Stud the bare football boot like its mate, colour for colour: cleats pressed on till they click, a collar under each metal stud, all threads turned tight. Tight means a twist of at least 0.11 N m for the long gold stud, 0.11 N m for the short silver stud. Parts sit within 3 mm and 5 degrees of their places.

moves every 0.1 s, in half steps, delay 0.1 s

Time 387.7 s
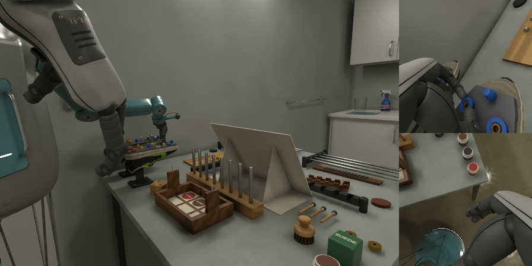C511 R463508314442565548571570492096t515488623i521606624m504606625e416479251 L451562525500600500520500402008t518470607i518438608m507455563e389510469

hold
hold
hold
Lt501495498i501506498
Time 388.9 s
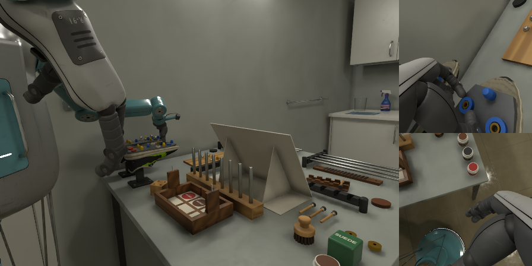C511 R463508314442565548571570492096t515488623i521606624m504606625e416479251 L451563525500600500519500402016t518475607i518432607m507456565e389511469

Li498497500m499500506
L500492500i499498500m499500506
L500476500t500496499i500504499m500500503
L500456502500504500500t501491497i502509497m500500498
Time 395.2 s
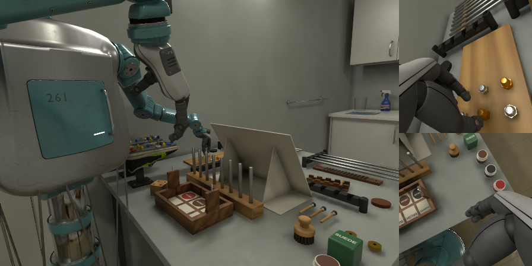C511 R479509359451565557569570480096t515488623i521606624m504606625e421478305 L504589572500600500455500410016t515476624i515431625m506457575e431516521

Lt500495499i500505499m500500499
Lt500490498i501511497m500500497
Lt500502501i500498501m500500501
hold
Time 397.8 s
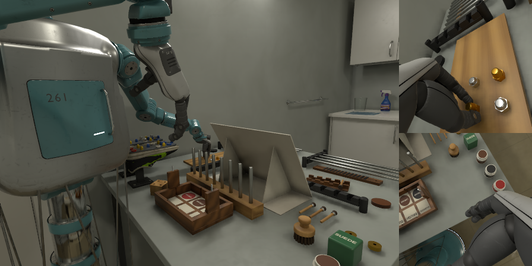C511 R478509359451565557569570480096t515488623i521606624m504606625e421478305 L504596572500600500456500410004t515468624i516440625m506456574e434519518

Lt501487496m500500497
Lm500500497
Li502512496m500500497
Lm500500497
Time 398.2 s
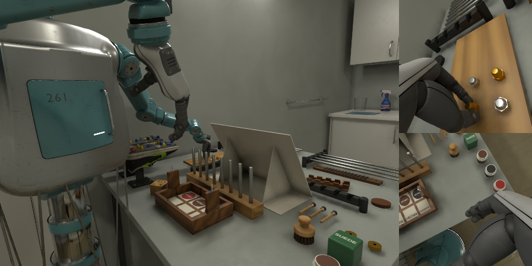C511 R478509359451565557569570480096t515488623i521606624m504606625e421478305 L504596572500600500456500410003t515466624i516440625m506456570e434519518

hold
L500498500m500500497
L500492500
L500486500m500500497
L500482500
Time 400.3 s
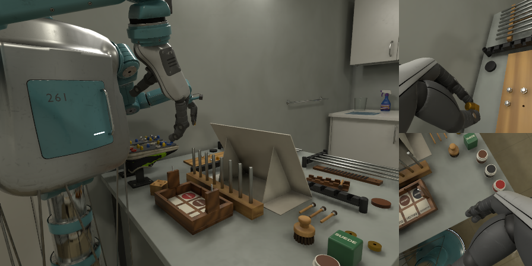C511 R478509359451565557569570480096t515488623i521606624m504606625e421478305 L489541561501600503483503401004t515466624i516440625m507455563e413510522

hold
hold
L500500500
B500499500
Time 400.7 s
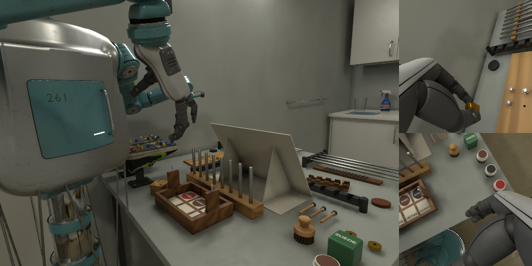C511 R478508359451565557569570480096t515488623i521606624m504606625e421478305 L489539560500600503486503401004t516466624i516440625m507455563e415510523

B501493503
B502482507
B503470511
B504458515
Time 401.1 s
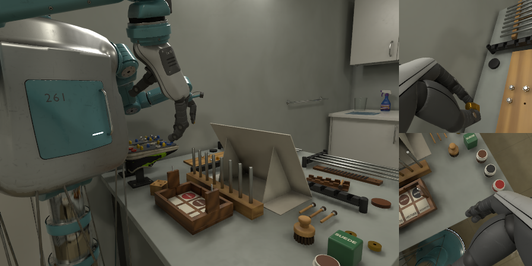C511 R478508357450566557569570480096t515488623i521606624m504606625e421478302 L486540559500600503487503401004t516466624i516440625m507455563e412510520

B505449519
B506442522
B507439524
B507438524
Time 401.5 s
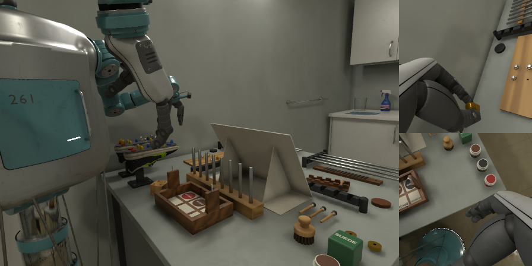C511 R471508342447565554570570484096t515488623i521606624m504606625e418478285 L469539544500600503493503400004t516466624i516440625m507455563e397510501

B506439524
B506443522
B506450519
B504458516
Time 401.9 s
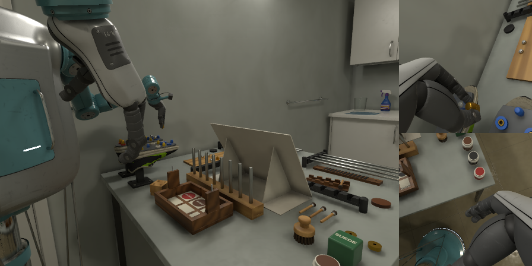C511 R465508323443565550571570490096t515488623i521606624m504606625e416478262 L448539524500600503500503400004t516466624i516440625m507455563e380510477

B503469512
B502481507
hold
hold
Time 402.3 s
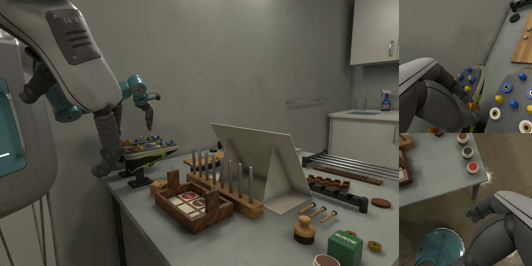C511 R462508312442565548572569492096t515488623i521606624m504606625e415478250 L437539513500600503504503400004t516466624i516440625m507455563e371510463

hold
hold
hold
hold
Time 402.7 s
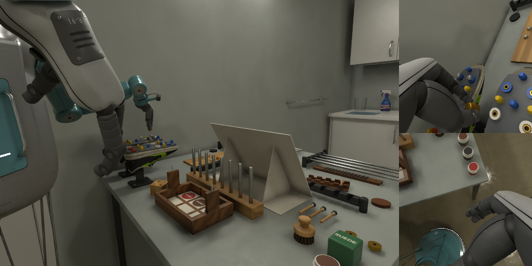C511 R462508313441565548571570492096t515488623i521606624m504606625e415478250 L438539514500600503504503400004t516466624i516440625m507455563e371510464

hold
L498502498
L488504481
L475508460
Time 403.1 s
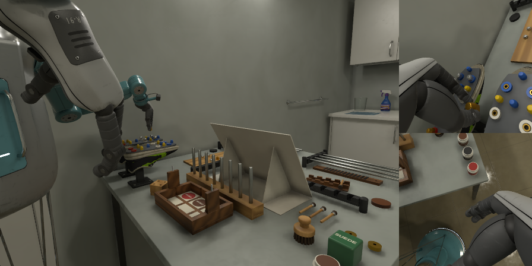C511 R462508313441565548571570492096t515488623i521606624m504606625e415478250 L437539513500600503504503400004t516466624i516440625m507455563e371510463

L461516437498498500500
L451524424496496500500
L451530420494498500500e446516448
L456532427496498500500e448512448
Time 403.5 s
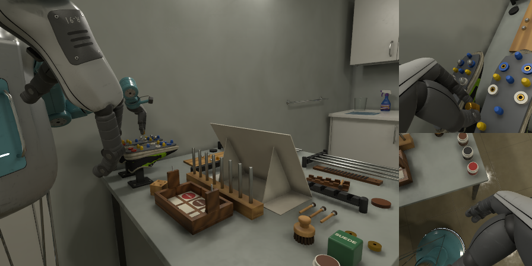C511 R462508313441565548571570492096t515488623i521606624m504606625e415478250 L430542502500600502505502400004t516466624i516440625m507455563e363513456

L470538450e462510457
L486542475e480510472
L495530492498500500500
hold
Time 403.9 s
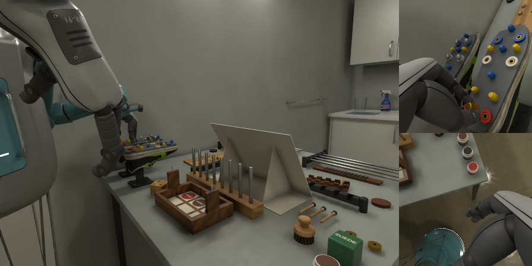C511 R462508313442565548571570492096t515488623i521606624m504606625e415478250 L423550491500600501506501400004t516466624i516440625m507455563e355516447

hold
hold
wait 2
L500500502
hold
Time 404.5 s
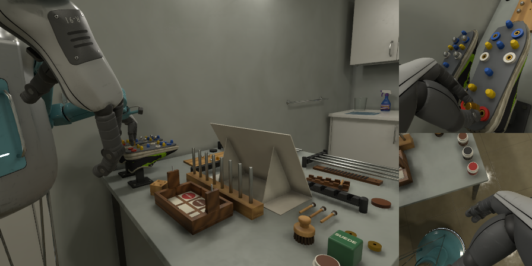C511 R462508313442565548571570492096t515488623i521606624m504606625e415478250 L423551491500600500506500400004t516466624i516440625m507455563e355516447

L500500502
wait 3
L500508498
L500516496
L500518498
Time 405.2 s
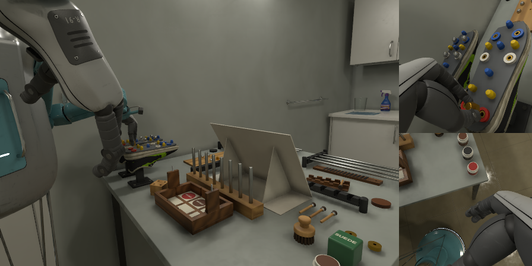C511 R462508313442565548571570492096t515488623i521606624m504606625e415478250 L423552491500600500506500400004t516466624i516440625m507455563e355516447

L500514500
L500510500
L500506500
L500506500
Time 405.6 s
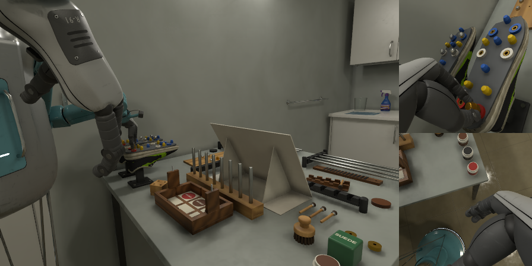C511 R462509313442565548571570492096t515488623i521606624m504606625e415478250 L423555490500600500506500400004t516466624i516440625m507455563e355517445

hold
L500504500
L502502500500506500500
L502502502500546500500
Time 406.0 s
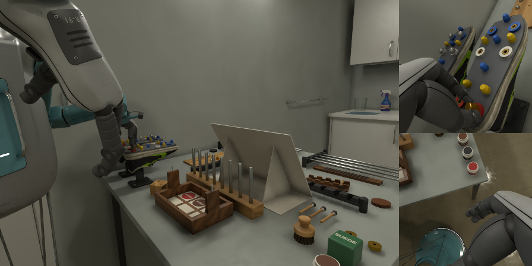C511 R462508313442565548571570492096t515488623i521606624m504606625e415478250 L423556490500600500506500400004t516467624i516440625m507455563e354517445

L502504500498590500500e432440484
L500502500498612500500e431444472
L500502500500614498500
L500502500500606498500e465428513
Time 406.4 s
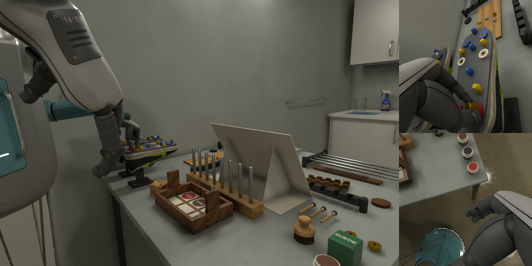C511 R462508313442565548571570492096t515488623i521606624m504606625e415478250 L423556490499600499455499411004t516466624i516440625m507455563e344509442

L500502500500596498500e488454519
L500502500500592498500e506484520
L500502500500592500500e520502526
L502502502500594500500e538532527
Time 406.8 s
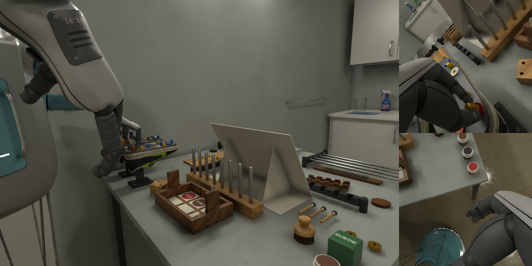C511 R462509313441565548571570492096t515488623i521606624m504606625e415479250 L423556490499600500408499462004t516466624i516440625m507455563e340498445

L502502502498602500500e563560531
L502502500498606498500e581566535
L502502498498576498500e563542529
hold
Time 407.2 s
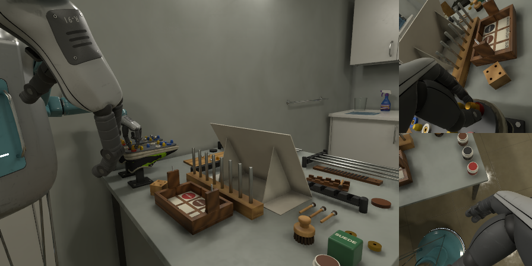C511 R462508313442565548571570492096t515488623i521606624m504606625e415478250 L423556491500600500405500531004t517467625i516440625m507455563e352508452

L500500498500508500500
hold
hold
Lt500493498i501506498
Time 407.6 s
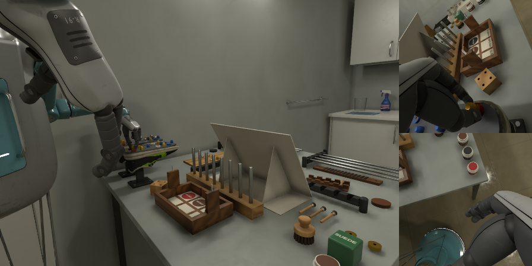C511 R462509313442565548571570492096t515488623i521606624m504606625e415478250 L423556490501600500411500545004t517467625i516441625m507455562e355509453

Lt500499500i500501500
Lt500501500i500499500
Lt500501500i500499500
Lt500502500i500498500
Lt500502500i500497500
Lt500505500i500496500m500500502
Lt499503500i499496500m500501507
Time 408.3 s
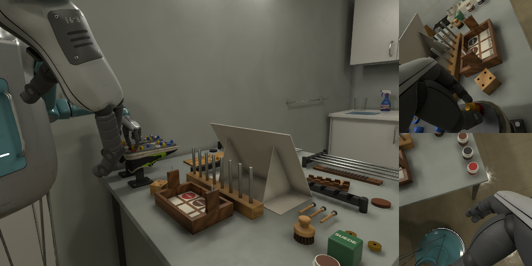C511 R462508313442565548571570492096t515488623i521606624m504606625e415478250 L424556490500600500411500545009t517470625i516437625m507455563e355510453

Lm500501505
hold
L500490502t499501500i500499500m500502504e504504500
L502470502500498500500e506508500
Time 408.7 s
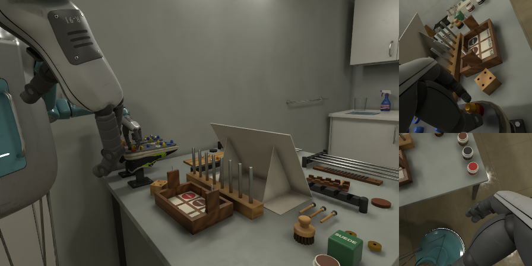C511 R462508313442565548571570492096t515488623i521606624m504606625e415478250 L423556490500600500411500545013t516473625i515433626m507456568e355510453

L508456503500490500500m500501504e510514497
L517458507500478500500e513522493
L523466510500466500500e515524491
L527474512500462500500m499499501
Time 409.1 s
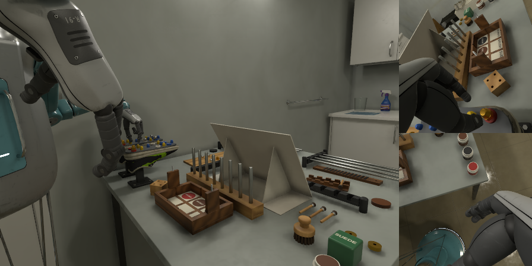C511 R462508313442565548571570492096t515488623i521606624m504606625e415478250 L426548491501600500406500535013t515474625i515433626m507458572e357512453

L527476512500462498500
L529476514500462498500m500499501
L529478514500464498500m500499501
L531482513500470500500
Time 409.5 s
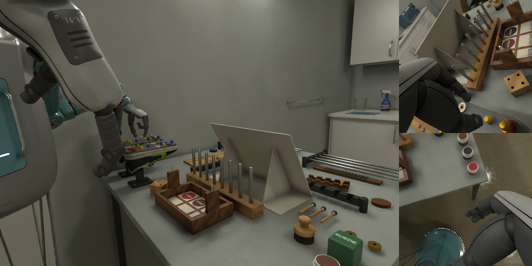C511 R462508313442565548571570492096t515488623i521606624m504606625e415478250 L432543494501600500400501508014t515474625i515432626m506457573e359515452

L527488512500478500500
L515494507
hold
hold
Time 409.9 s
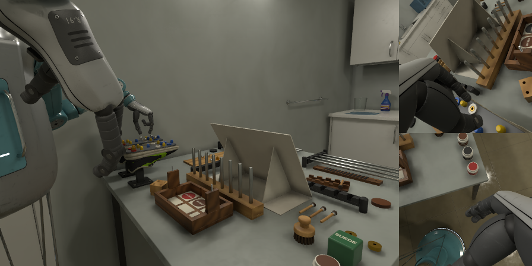C511 R462509313441565548571570492096t515488623i521606624m504606625e415478250 L436541496501600500400501495014t515474625i515432626m506457574e361515453

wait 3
B500503499
B499511496
B498523491
B496535487
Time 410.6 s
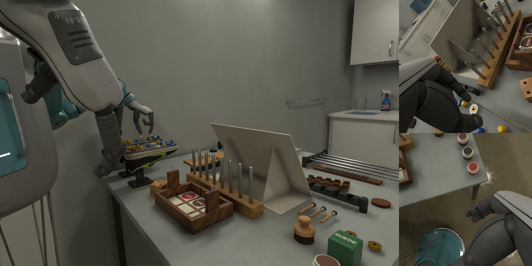C511 R462509314442565548571570492096t515488623i521606624m504606625e415478252 L437540497501600500400501495014t515474625i515432626m506457574e362515455

B495546483
B495555480
B495560477
B495562476
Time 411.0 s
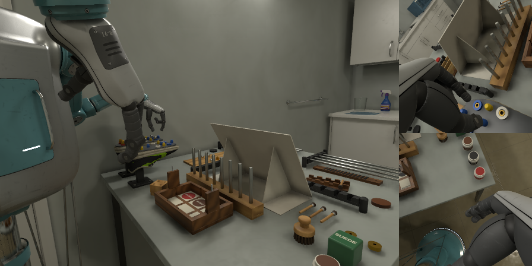C511 R466508328444565551571569488096t515488623i521606624m504606625e416478268 L449540512501600500400501500014t515474625i515432626m506457574e372515473

B495562476
B495560478
B495555480
B496547482
